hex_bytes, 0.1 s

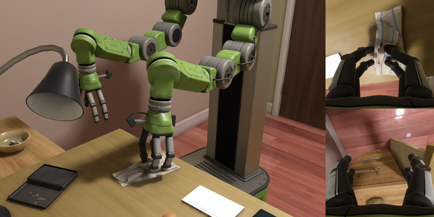R -260 519 1138, 0 100 0, 61 0 -79, 126, tips 18 -74 147, 18 74 147, -18 74 147, -18 -74 147. L -25 514 785, -9 98 -20, -46 14 88, 25, tips 18 21 146, 18 -20 147, -18 -21 146, -18 21 147. Camera 1284, 0 41 91, 100 0 0

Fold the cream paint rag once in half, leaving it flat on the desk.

800800800800800800000800800800800800800800800800800800800800800800800800800D0E8007DD7F68008227FF8008227FF8007DE7FF
